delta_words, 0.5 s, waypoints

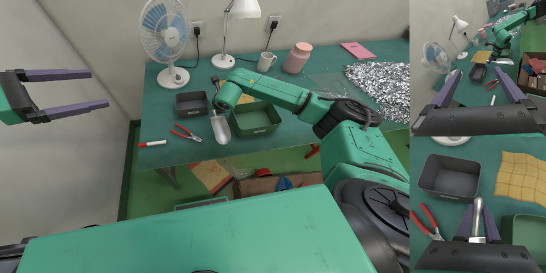R 39 491 442, -14 82 55, 97 0 25, 22. L -252 213 249, 68 37 63, 58 25 -77, 80. Camera 1335, 0 87 50, 100 0 0

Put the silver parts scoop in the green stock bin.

R right 28 up 54 near 1 tipaway 3 ccw 21 tipleft 2 close 21 L right 0 tipaway 0
